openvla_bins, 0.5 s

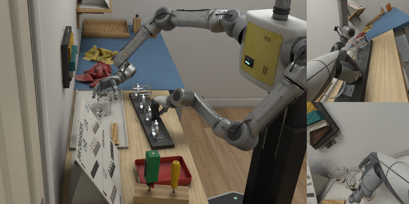R -238 -28 1926, 1 76 -65, -100 -4 -6, 62, tips 10 -2 134, 16 105 135, 7 47 80, -11 43 71. L 22 65 1922, -24 76 60, 66 59 -47, 0, tips 19 -55 131, 24 -62 136, 6 -48 131, -11 -55 131. Camera 968, 6 -89 -46

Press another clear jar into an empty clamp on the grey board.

128 128 128 128 128 128 126 129 134 128 128 121 128 128 128 128 128 128 128 128 128 128 128 128 128 0 128 128 128 128 128 128 128 128 128 128 128 128
